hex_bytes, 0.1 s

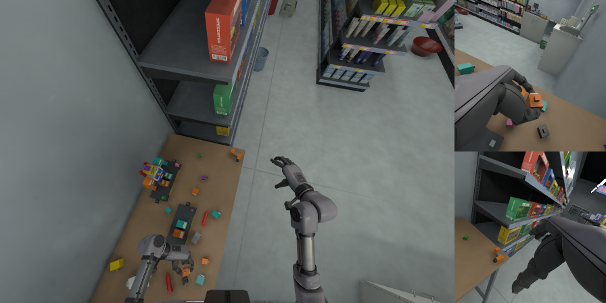R 214 649 184, -29 90 31, -8 -35 93, 96, tips 15 -12 123, 26 105 124, 5 106 125, -16 106 122, -40 102 103. L -191 871 -218, 19 64 -74, -93 -13 -35, 16, tips 16 -25 124, 22 -67 126, 5 -45 63, -12 -43 56, -28 -40 51. Base. Head 0 66. Camera 980, 0 91 41, 100 0 0

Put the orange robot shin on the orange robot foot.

800800800800800800000800800800800800800800800800800800800800800800800800800800800800FD880080080080080080080080080080080080080080080082C8A973E800800
